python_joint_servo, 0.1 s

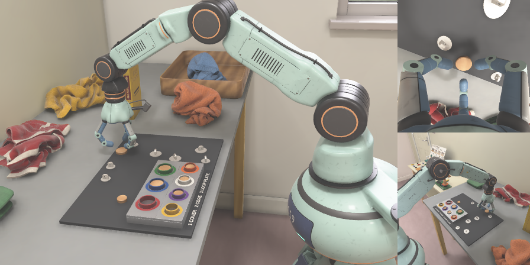R joints 34 45 70 5 59 -100, 501 -346 36, 0 0 -100, 45 89 0, 44, tips 0 -30 133, 26 15 133, -26 15 133. Torso joints 279. Base. Camera 484 840 633, -17 -88 -44, -98 20 -3
arm.servo_j([0.593, 0.788, 1.225, 0.090, 1.025, -1.738])
arm.gripper.move(0.044)
arm.move_thumb(0.000, -0.030, 0.133)
arm.move_index(0.026, 0.015, 0.133)
arm.move_middle(-0.026, 0.015, 0.133)
torso.move(0.279)
base.move(0.000, 0.000, 0.000)

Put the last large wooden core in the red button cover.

arm.servo_j([0.592, 0.788, 1.229, 0.088, 1.014, -1.737])
arm.move_index(0.026, 0.014, 0.133)
arm.move_middle(-0.026, 0.014, 0.133)
